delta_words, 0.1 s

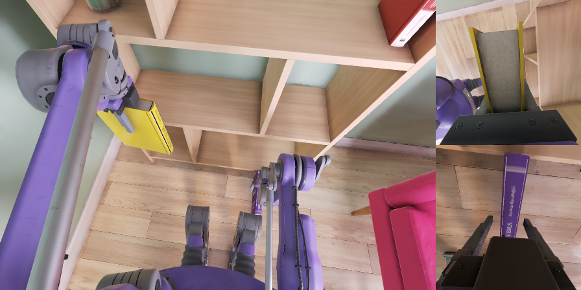R 221 1138 277, -1 100 -5, 99 0 -14, 70. L -225 481 301, -7 100 1, 22 0 97, 32. Head 8 64. Camera 1269, 0 90 44, 100 0 0

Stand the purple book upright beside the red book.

R down 18 near 1 L up 3 close 32
